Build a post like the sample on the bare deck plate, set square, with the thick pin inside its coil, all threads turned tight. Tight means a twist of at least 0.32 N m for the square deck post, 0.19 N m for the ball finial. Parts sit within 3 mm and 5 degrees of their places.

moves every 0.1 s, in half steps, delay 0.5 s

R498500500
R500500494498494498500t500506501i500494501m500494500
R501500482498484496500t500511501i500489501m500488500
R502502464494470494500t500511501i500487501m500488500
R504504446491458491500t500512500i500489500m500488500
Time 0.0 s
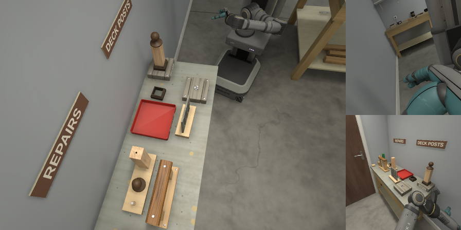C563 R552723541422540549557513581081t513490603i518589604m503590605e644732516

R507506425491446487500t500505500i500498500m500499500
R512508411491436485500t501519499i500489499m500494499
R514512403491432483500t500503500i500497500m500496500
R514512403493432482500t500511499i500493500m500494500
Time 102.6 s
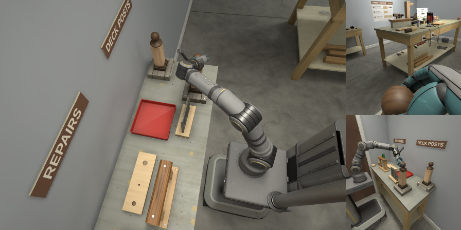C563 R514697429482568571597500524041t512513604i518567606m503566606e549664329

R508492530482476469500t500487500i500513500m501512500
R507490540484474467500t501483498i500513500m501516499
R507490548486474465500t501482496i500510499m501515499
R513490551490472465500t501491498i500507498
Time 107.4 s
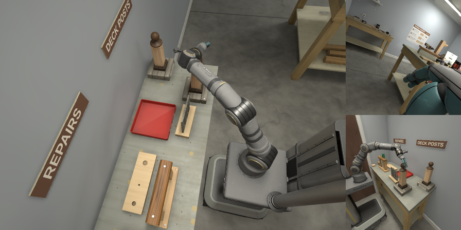C563 R519697441500589546573468561081t519486601i518589604m504590605e548669338

R460502443t490496499
R440504470t492493498
R430504499t497490498
R440504532t503489498
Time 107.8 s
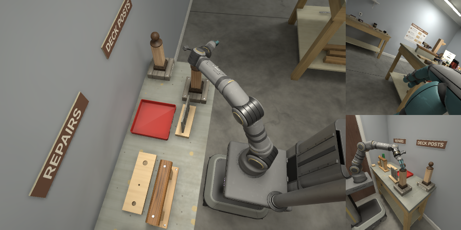C563 R529697439500588547573468560077t521500605i518589604m504590605e553665335

R458506555500500504500t510491499
R499510568503500514500t514497500
R539512568506498526500t515503501
R569510543508494534500t509509503
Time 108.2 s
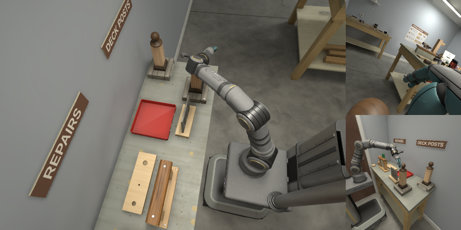C563 R523697431500588547573468561077t500500603i518589604m504590605e553663330

R581508509509492538500t501509503
R584506466509490538500t495508503
R569506429508488536500t492506502
R522504410510486535500t489501501
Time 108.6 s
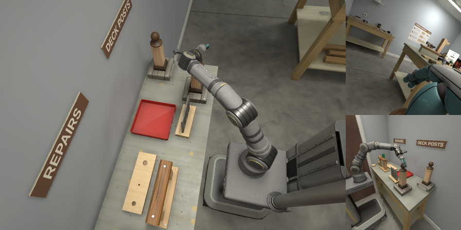C563 R518698440494588547573472562081t515487601i518589604m504590605e549667336

R474500414510486535500t491497500
R430500443508486536500t494495500
R412498472508486532500t497494499
R429500493505490522500t500495499
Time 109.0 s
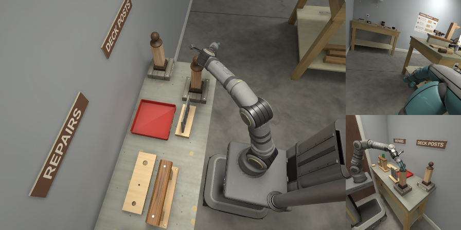C563 R530699440475583550576484564080t523497604i518589604m504590605e558661332

R462500499
hold
hold
hold
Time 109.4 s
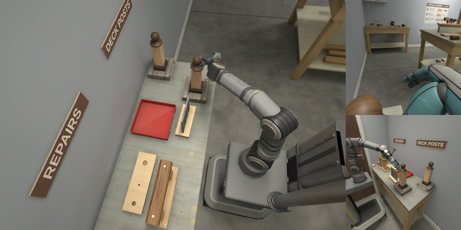C563 R522698426452570552571497570081t513492604i518589604m504590605e572656319

hold
hold
hold
hold
R493504509t500509501i500493501m500496500
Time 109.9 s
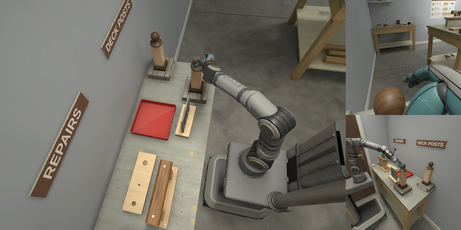C563 R518698426447567552570500572081t513490603i518589604m504590605e571656319

R487508515t500514501i500488501m500490500
R483510517t500516501i500486501m500487500
R487510513t499514500i500488500m500487500
R493506509t499513500i500488500m500488500
R496502504t500513500i500489500m500488500
Rt500501500i500489500m500488500
R500500502500498500500t500501500i500499500m500496500
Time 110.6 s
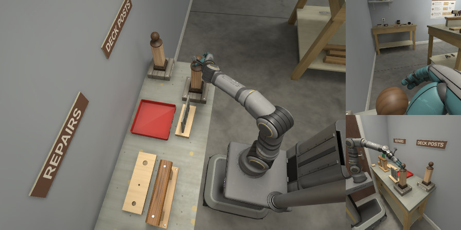C563 R516699428447567551570500572065t513502604i518578605m504581605e569657321

Rt501511499i500495499m500501500
R498500498500502500500t502522496i499490498m500500499
R496500498500516500500t502528494i499485497m500496499
R498500498500528500500t502525494m500494498
